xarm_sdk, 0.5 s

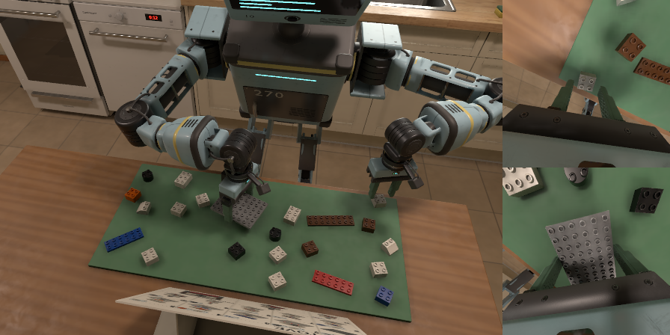R 474 -77 51, 1 0 -100, 93 -37 1, 95. L 365 308 55, -1 1 -100, 28 -96 -1, 46. Base. Camera 1080 52 843, -68 -11 -72, -17 99 1
right.set_servo_cartesian([474.3, -76.5, 50.8, 179.6, 0.0, 68.5])
right.set_gripper_position(730)
left.set_servo_cartesian([365.3, 307.9, 54.9, -179.5, 0.3, 16.2])
left.set_gripper_position(356)
base.move(0.0, 0.0, 0.0)

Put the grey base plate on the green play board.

right.set_servo_cartesian([440.0, -55.5, 24.6, 179.9, 0.2, 88.9])
right.set_gripper_position(618)
left.set_servo_cartesian([365.4, 308.0, 55.4, -179.5, 0.3, 16.2])
base.move(-0.1, -0.1, 0.0)
